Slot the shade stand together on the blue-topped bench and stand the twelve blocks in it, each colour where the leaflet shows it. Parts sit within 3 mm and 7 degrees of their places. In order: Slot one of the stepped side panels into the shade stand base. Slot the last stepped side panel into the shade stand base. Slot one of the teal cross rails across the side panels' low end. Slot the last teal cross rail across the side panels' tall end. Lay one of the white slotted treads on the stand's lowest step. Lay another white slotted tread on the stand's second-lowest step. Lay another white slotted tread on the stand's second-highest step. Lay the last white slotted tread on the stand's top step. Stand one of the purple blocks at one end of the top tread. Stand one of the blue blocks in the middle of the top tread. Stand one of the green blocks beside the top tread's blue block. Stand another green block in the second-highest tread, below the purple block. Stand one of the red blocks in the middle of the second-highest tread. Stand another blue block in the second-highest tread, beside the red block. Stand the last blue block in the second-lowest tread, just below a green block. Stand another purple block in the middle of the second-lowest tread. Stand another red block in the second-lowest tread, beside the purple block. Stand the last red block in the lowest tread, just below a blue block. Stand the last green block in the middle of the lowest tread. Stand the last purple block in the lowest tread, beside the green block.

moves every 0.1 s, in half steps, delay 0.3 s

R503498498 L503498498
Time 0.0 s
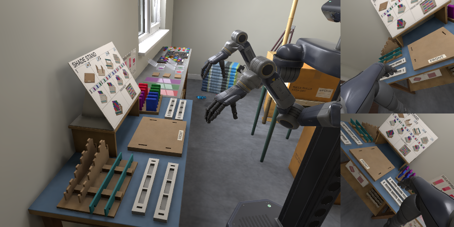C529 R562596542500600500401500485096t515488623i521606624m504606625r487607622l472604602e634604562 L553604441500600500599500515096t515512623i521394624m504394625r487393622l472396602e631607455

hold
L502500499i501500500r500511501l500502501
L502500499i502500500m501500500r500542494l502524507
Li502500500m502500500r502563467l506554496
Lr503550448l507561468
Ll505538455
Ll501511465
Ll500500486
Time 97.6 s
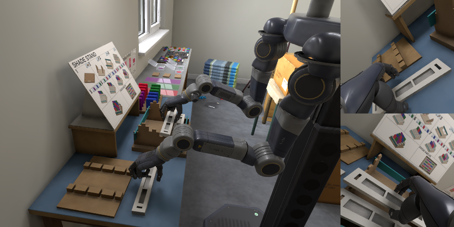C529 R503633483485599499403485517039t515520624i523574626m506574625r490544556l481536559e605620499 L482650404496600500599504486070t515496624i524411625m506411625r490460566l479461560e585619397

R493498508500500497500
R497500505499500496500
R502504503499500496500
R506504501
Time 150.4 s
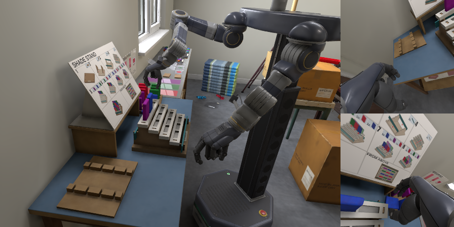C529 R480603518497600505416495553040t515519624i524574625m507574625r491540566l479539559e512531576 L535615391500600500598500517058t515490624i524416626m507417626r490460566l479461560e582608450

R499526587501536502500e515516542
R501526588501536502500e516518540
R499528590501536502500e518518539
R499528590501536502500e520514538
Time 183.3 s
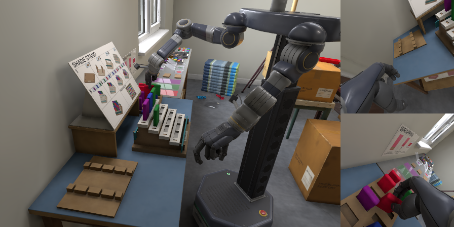C529 R471627579499600509473491596011t515534624i524561625m506560625r490540560l479540555e523542601 L535615391500600500598500517058t515490624i524416626m507417626r490460566l479461560e582608450

R545440427501468502500t501514496m499493497r499501498e500490497
R537454410501470502500i499493498e480504478
R532464404501470502500t501516495i499493498r500501499l500501499e468510462
R530468403501470502500e463504453
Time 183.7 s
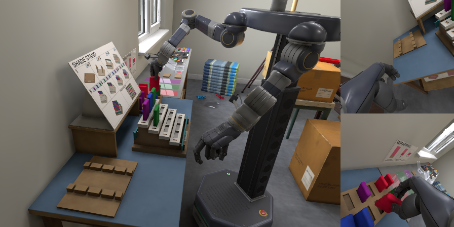C529 R481611572495599509455490589012t515534624i524560625m506560625r490541557l479541552e529530606 L535615391500600500598500517058t515490624i524416626m507417626r490460566l479461560e582608450

R532470401501470502500e461498444
R532472401501470502500e462494438
R535476402501470502500e465482426
R532482401501470502500e469470418
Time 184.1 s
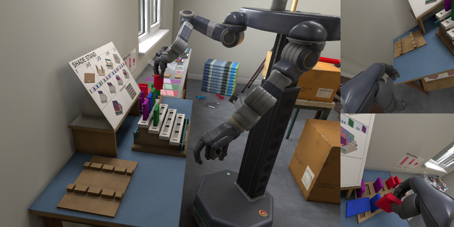C529 R487603555492599509438488578012t515533624i524560625m506560625r490542556l478542551e523531599 L535615391500600500598500517058t515490624i524416626m507417626r490460566l479461560e582608450

R528490399501468502500e472480415
R521500397501468502500e473500417
R513510396501468502500e478510416
R506518397501468502500t501514495r499501500e483514420
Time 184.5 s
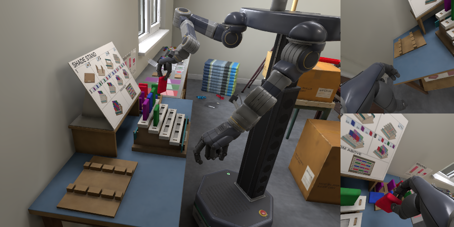C529 R493597533488599508422486561012t515533624i523561625m506560625r490542556l478542551e515527583 L535615391500600500598500517058t515490624i524416626m507417626r490460566l479461560e582608450

R500522399501468502500e488518426
R495522402500468503500e493518432
R491520411500472503500t501516495m500493497e496516442
R490520435498478501500t501517494i499492497m500492497e497516464
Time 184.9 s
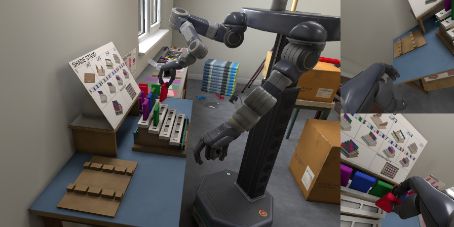C529 R496599507485599506409484538012t515533624i523561625m506560625r490542556l478542551e510528564 L535616391500600500598500517058t515490624i524416626m507417626r490460566l479461560e582608450

R489520463498486501500t502518494i499491497e498516481
R492512486e498512494
Rm500492496e500500497
hold
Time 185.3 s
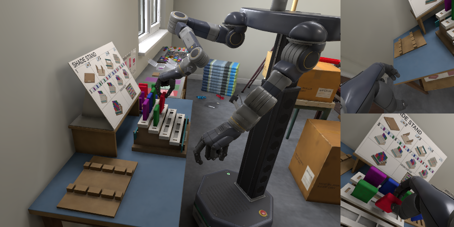C529 R494604487483598504403483518012t515533624i523560625m506560625r490543556l478542551e509532552 L535615391500600500598500517058t515490624i524416626m507417626r490460566l479461560e582608450

hold
hold
hold
hold
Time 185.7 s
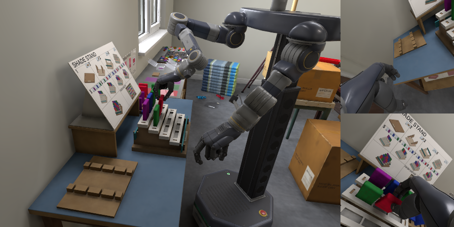C529 R492606485483598503403482515012t515533624i524560625m507560625r490543556l478542551e509532550 L535615391500600500598500517058t515490624i524416626m507417626r490460566l479461560e582608450

R501498504
hold
hold
hold
R501504502500502497500
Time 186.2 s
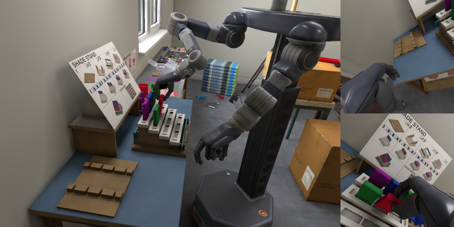C529 R492606486483598503403482516012t515533624i524560625m507560625r490543556l478542551e509532551 L535615391500600500598500517058t515490624i524416626m507417626r490460566l479461560e582608450

R500508500
R500508500499502496500
R501508502499504496500
R500508503
R501508502
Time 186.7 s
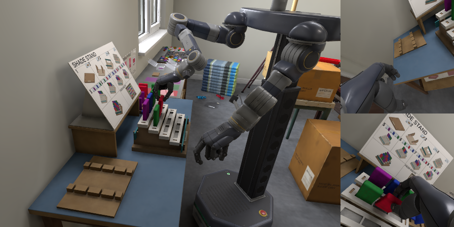C529 R492607486484599503403484516012t515533624i524560625m507560625r490543556l478542551e509533551 L535615391500600500598500517058t515490624i524416626m507417626r490460566l479461560e582608450

R501510502
R501510502
R501508502
R501508502
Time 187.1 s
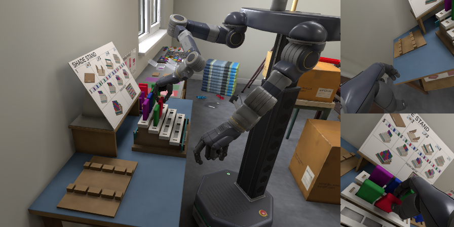C529 R492609486486599503403486518012t515533624i524560625m507560625r490543556l478542551e509535551 L535615391500600500598500517058t515490624i524416626m507417626r490460566l479461560e582608450

R501506502
hold
hold
Rt501512496i499495498m499495498
